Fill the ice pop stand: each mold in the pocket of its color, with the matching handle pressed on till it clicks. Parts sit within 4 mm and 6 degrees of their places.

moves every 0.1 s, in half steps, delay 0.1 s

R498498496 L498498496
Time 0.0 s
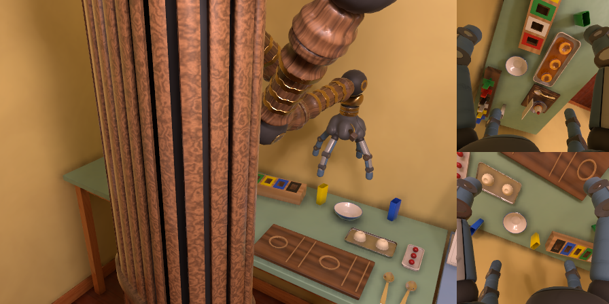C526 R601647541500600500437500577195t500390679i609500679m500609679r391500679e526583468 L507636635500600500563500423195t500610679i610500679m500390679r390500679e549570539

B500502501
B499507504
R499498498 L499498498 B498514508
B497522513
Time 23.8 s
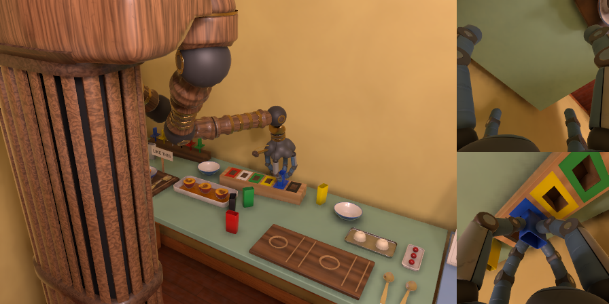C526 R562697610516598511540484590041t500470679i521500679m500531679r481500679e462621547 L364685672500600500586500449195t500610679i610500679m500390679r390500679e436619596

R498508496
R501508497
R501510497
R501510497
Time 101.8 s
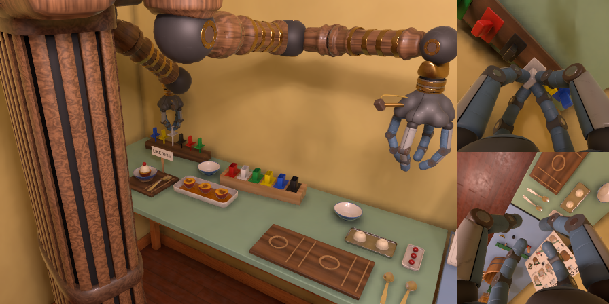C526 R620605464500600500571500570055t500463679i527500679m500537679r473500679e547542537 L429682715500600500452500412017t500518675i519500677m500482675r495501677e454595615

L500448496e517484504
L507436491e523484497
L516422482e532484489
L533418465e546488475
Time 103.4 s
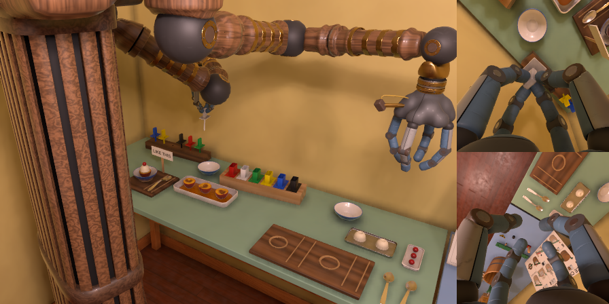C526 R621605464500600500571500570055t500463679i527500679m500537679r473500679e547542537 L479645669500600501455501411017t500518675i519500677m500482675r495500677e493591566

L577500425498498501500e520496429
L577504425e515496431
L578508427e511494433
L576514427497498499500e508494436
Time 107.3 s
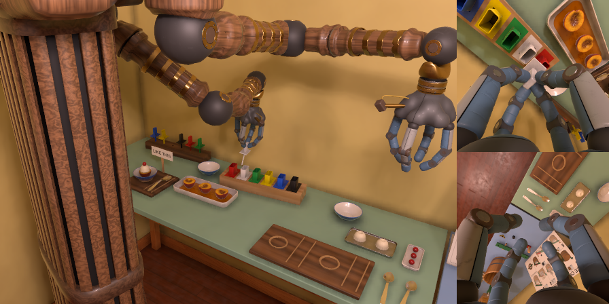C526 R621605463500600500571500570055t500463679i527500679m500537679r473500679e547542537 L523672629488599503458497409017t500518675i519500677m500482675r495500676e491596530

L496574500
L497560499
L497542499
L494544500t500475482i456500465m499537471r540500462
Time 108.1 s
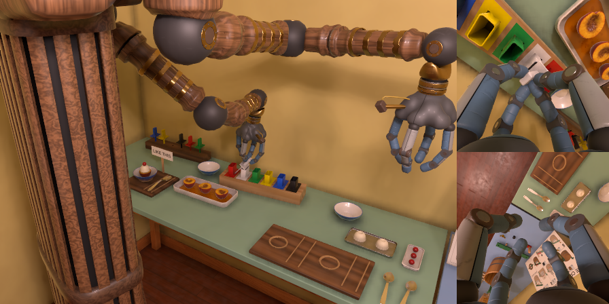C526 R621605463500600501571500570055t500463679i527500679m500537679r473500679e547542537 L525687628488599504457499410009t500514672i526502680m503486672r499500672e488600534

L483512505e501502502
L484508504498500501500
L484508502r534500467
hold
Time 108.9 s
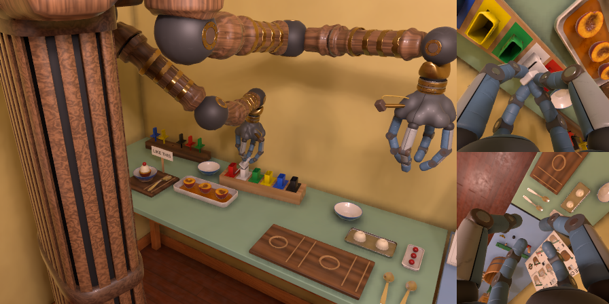C526 R620605463500600500571500570055t500463679i527500679m500537679r473500679e547542537 L524686629489599503457498410009t500514673i526502680m502486672r500500673e489599532

L498484501
L497476499
L497468497i451498462
L497462499
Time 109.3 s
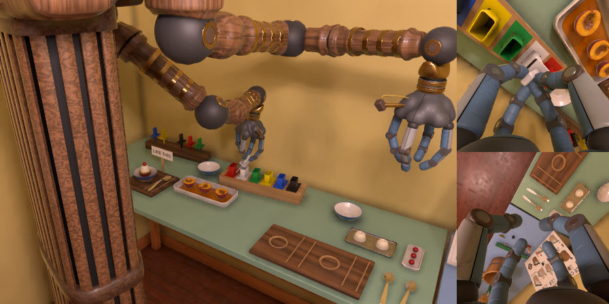C526 R621605464500600500571500570055t500463679i527500679m500537679r473500679e547542537 L524682629488599503457498410008t500515673i525502679m501487672r500501673e490598531

L498456501
L498456501
L496458502e515480500
L496468500
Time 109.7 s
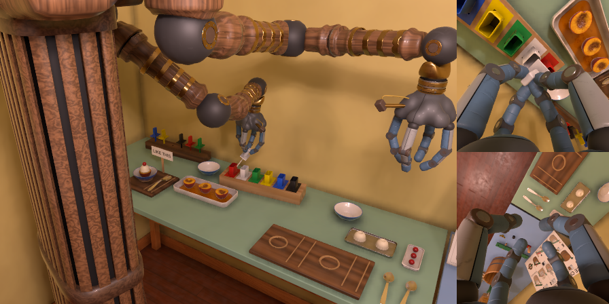C526 R621605463500600500571500570055t500463679i527500679m500537679r473500679e547542537 L524673629489599503457498410008t500515673i525502679m501487672r500501673e492595530

L497478499
L497488499
hold
hold
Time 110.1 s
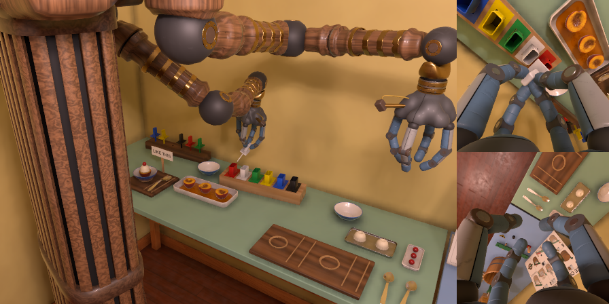C526 R621605463500600500571500570055t500463679i527500679m500537679r473500679e547542537 L524669628488599503457498410008t500515673i525502679m501487672r500501673e493594529

hold
hold
L493498503495500489500
L487498505493502477500
L485498506491502473500t500477483m499532474
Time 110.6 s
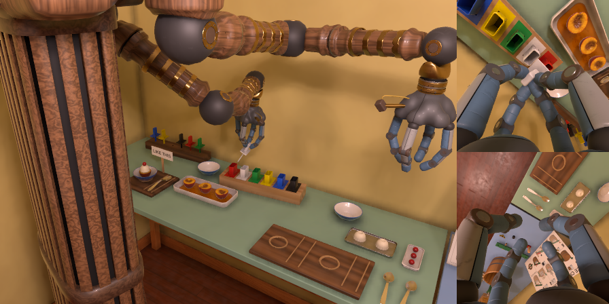C526 R621605463500600500571500570055t500463679i527500679m500537679r473500679e547542537 L524669629497600500457499410008t500515673i525502679m501487672r500501673e493594529

L484498504489502474500
L484498504489502474500
L485500506490502476500
L485500506490502476500
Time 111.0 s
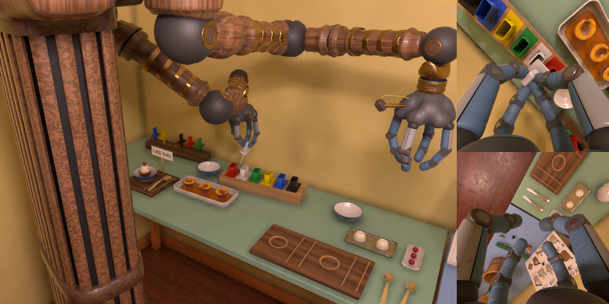C526 R621605463500600500571500570055t500463679i527500679m500537679r473500679e547542537 L522669630516598493455501411008t500515673i525502679m501487672r500501673e493594532

L486500504489502474500
L487502505489502474500i452499463e507494532
L487504505490502476500e505494533
L491500504496502484500e503498523
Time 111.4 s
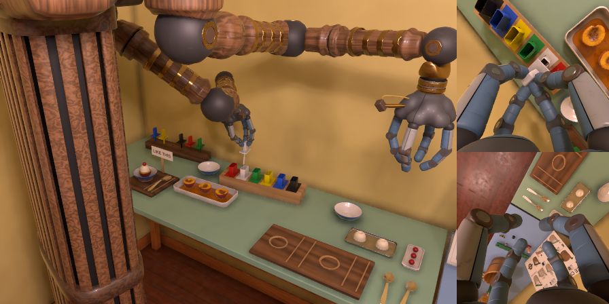C526 R621605463500600500571500570055t500463679i527500679m500537679r473500679e547542537 L520669631534593485454503411008t500515673i525503679m501487672r500501673e494594537

hold
hold
hold
L497500499
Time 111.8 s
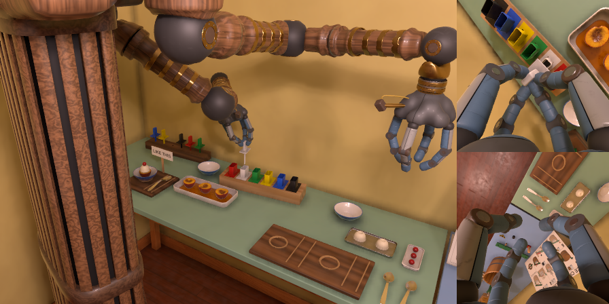C526 R621605463500600500571500570055t500463679i527500679m500537679r473500679e547542537 L520669631536592485454503412008t500515673i525503679m501487672r500501673e494594538

hold
L496502500
L497502499498500501500
L497500499
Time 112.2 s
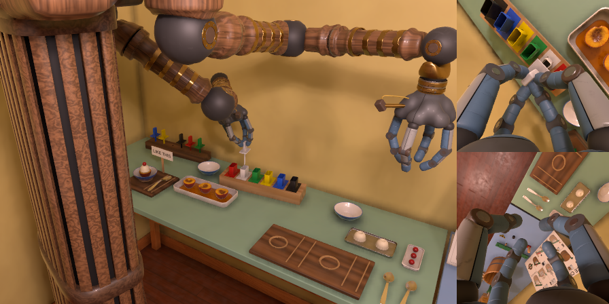C526 R621605463500600500571500570055t500463679i527500679m500537679r473500679e547542537 L520670631536592484454503411008t500515673i525503679m501487672r500501673e494594538

hold
hold
L497520499
L498544501
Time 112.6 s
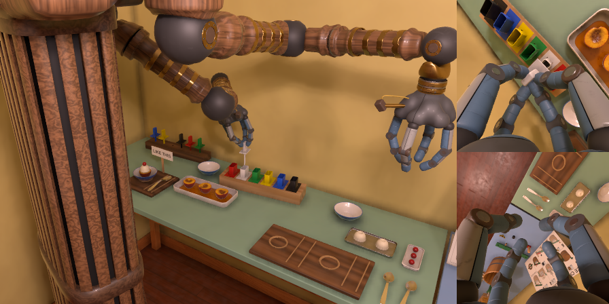C526 R621605463500600500571500570055t500463679i527500679m500537679r473500679e547542537 L520671630536592484454503411008t500515673i525503679m501487672r500501673e493594538

L496560502t499477482i452500464
L496564502500500500500
L496554500e488514514
L497538499e494506511
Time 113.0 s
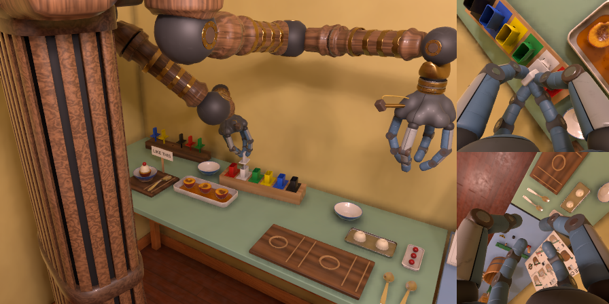C526 R621605464500600500571500570055t500463679i527500679m500537679r473500679e547542537 L520685631535592483453502412008t500515673i525503679m501487672r500501673e490599540

L497524499
L497514499
L497506499
hold
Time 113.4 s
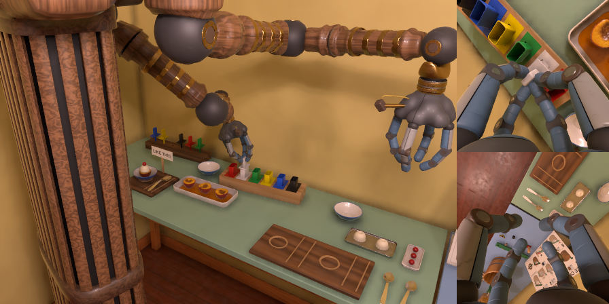C526 R621605463500600500571500570055t500463679i527500679m500537679r473500679e547542537 L520689631535592484453502412008t500515673i525503679m501487672r500501673e489600541

hold
hold
hold
L498496501
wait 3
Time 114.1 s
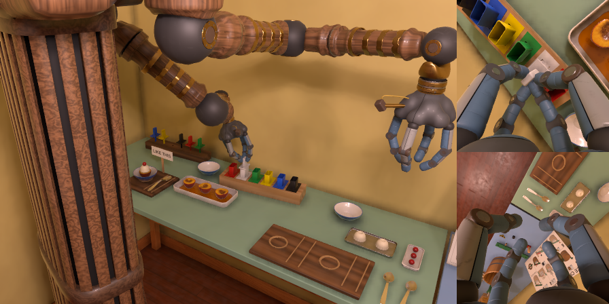C526 R621605463500600500571500570055t500463679i527500679m500537679r473500679e547542537 L520689631535592484453502412008t500515673i525503679m501487672r500501673e489600541

Lt500505500i498500496m499488506r491499502
Lt500507500i508500500
Lt500508500i509500499m500489506r490499502
Lt500503501i510501500r488499505
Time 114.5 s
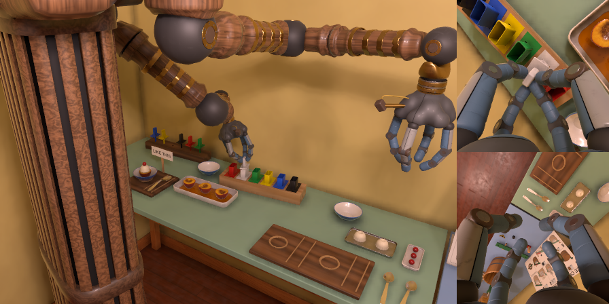C526 R621605463500600500571500570055t500463679i527500679m500537679r473500679e547542537 L520689631535592484453502412025t500521673i530502678m500477678r492500674e489600541

Lt500500503i505499501r486500505
Lt500500504i500498501r490500504
Lt500502504r495500502
hold
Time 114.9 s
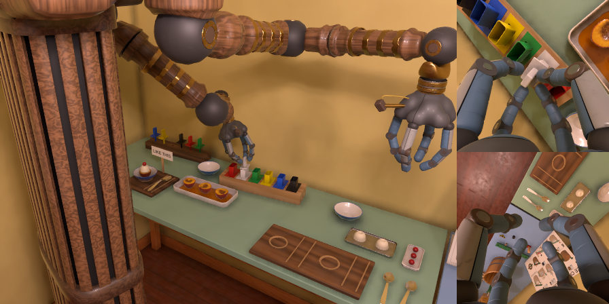C526 R621605463500600500571500570055t500463679i527500679m500537679r473500679e547542537 L520689631535592484453502412028t500523678i533501679m500476679r480500679e489600541

hold
Lt500501501i499499500
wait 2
L503496497506496515500
L508494494511492528500
L512492493513490531500
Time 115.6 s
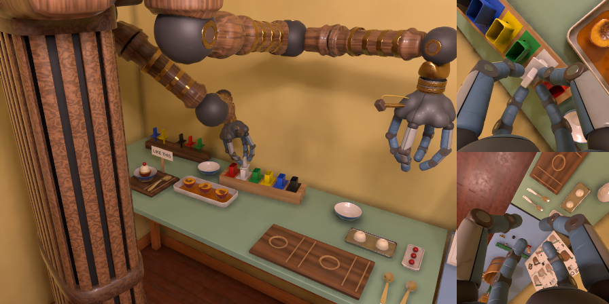C526 R621605464500600500571500570055t500463679i527500679m500537679r473500679e547542537 L521688630526596488456501410029t500525679i532500679m500476679r480500679e489599537

L510494494513490531500
L510494494514490533500
L508494494512490530500
L506496498508494518500r501500500
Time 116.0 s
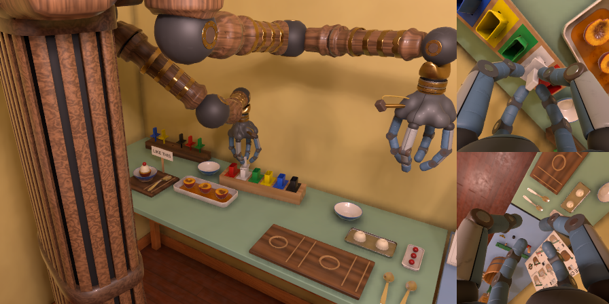C526 R621605463500600500571500570055t500463679i527500679m500537679r473500679e547542537 L523687629503600499463500407029t500525679i532500679m500476679r480500679e490598532

hold
Le507494506
L496498500
hold
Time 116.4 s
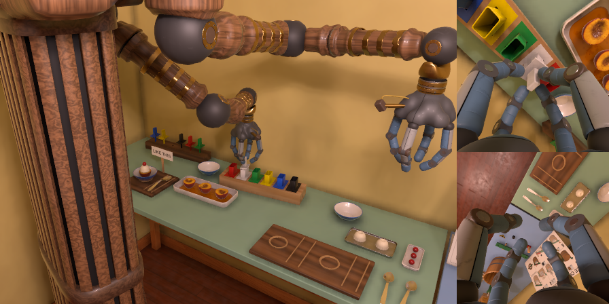C526 R621605464500600500571500570055t500463679i527500679m500537679r473500679e547542537 L523687629500600500464500407029t500525679i532500679m500476679r480500679e491597531

Li491500501
hold
Li490500500
Li493500499
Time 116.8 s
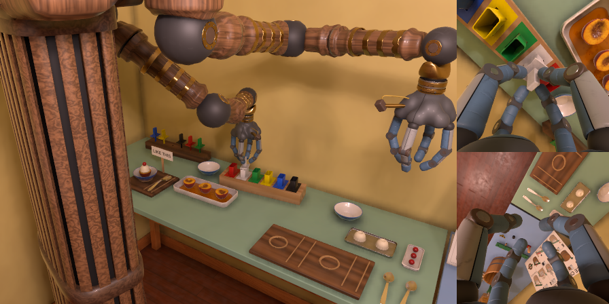C526 R621605463500600500571500570055t500463679i527500679m500537679r473500679e547542537 L523687629500600500464500407029t500525679i524500680m500476679r481500679e491597531

hold
Li498500499
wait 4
Lt500494500i495500500m500504501r506500500
hold
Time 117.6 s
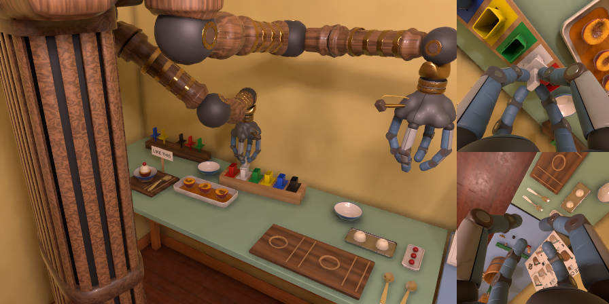C526 R621605463500600500571500570055t500463679i527500679m500537679r473500679e547542537 L523687629500600500464500407027t500523679i519500679m500476679r482500680e491597531

Lt500494500i494500500m500505500r506500500
Li494500499m500507499r507500499
Lt500499499i494500499m500502499r502500499
Lt500491495i490500494m500512494r512500493
